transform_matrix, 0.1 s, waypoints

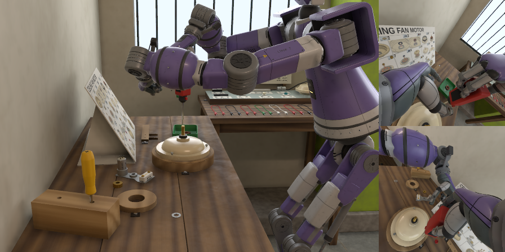R 493 -25 286, -3 7 -100, 87 49 0, 36, tips 16 14 124, 23 63 126, 6 66 124, -10 43 55. L 544 4 249, -75 -46 -48, -62 74 26, 48, tips 15 -4 124, 15 -90 125, 6 -43 75, -10 -40 66. Base. Camera 574 1307 509, -8 -95 -29, -100 8 1
right matrix: -0.486 0.874 -0.032 0.493 0.871 0.487 0.068 -0.025 0.075 0.005 -0.997 0.286; gripper: 0.036; thumb: 0.016 0.014 0.124; index: 0.023 0.063 0.126; middle: 0.006 0.066 0.124; ring: -0.010 0.043 0.055
left matrix: -0.235 -0.621 -0.748 0.544 -0.497 0.738 -0.457 0.004 0.835 0.264 -0.482 0.249; gripper: 0.048; thumb: 0.015 -0.004 0.124; index: 0.015 -0.090 0.125; middle: 0.006 -0.043 0.075; ring: -0.010 -0.040 0.066
base: 0.000 0.000 0.000

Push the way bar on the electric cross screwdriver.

right matrix: -0.486 0.874 -0.032 0.493 0.871 0.487 0.067 -0.025 0.074 0.004 -0.997 0.287; gripper: 0.021; thumb: 0.020 0.056 0.110; index: 0.020 0.042 0.117; middle: 0.005 0.048 0.116
left matrix: -0.235 -0.623 -0.747 0.507 -0.501 0.736 -0.456 -0.024 0.833 0.267 -0.485 0.224; thumb: 0.015 -0.003 0.124; ring: -0.010 -0.040 0.067
